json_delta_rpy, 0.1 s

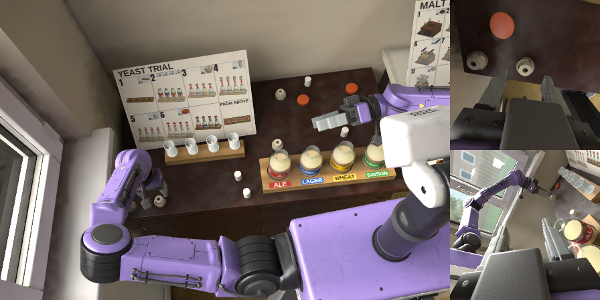R 428 4 271, -5 99 -10, 61 -5 -79, 56. L 413 510 75, 1 0 -100, -10 -100 0, 58. Base. Camera -92 247 1193, 47 2 -88, -17 -98 -11

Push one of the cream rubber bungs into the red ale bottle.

{"right": {"position": {"x": 0.1, "y": 6.9, "z": 0.7}, "rotation": {"roll": 0.4, "pitch": 0.2, "yaw": -0.1}}}
